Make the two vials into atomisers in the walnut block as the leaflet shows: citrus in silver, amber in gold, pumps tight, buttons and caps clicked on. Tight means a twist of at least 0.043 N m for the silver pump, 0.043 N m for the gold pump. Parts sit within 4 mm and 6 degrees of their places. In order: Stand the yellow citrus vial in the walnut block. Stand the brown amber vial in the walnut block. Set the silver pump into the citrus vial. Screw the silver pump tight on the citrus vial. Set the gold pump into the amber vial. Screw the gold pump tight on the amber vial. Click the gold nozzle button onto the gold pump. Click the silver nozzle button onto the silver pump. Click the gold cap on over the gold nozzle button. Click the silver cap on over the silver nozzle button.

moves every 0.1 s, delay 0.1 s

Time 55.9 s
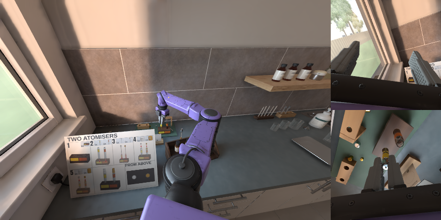C533 R494635414493600500556504418013e551580349 L418513215472477593579550536094e455576101 E425533

R503507501495571498500e500505500
R503507501495571498500e499504500
R503507501495571498500e499505500
R502506501495571498500e499507500
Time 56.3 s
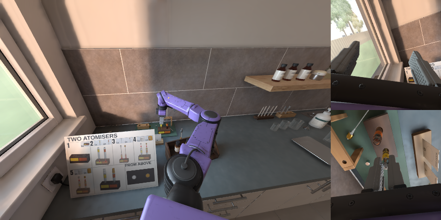C533 R494635414494600500480499402013e551582349 L418513215472477593579550536094e455576101 E425533

R502506501496560499500e500506500
R502507501497539499500
hold
hold
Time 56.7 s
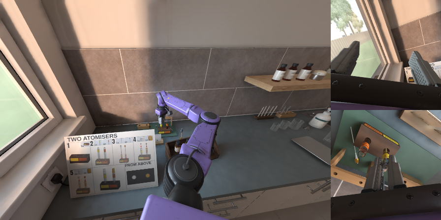C533 R494635414494600500427495431013e551583349 L418513215472477593579550536094e455576101 E425533

hold
hold
R498503501500500496500
R495500500500500494511
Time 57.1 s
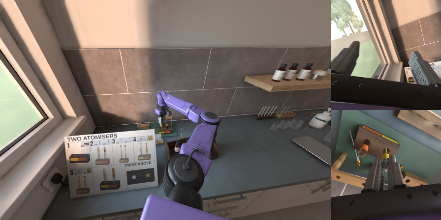C533 R494635414494600500426495433013e550583350 L418513215472477593579550536094e455576101 E425533

R494500500500500494500
hold
R498499500
R500497499
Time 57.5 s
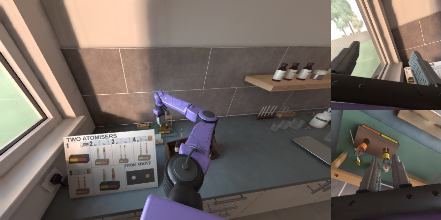C533 R492635413500600499426499433024e548582350 L418513215472478593579550536094e455576100 E425533

R500491499
R500483500
R500466501
R503453501
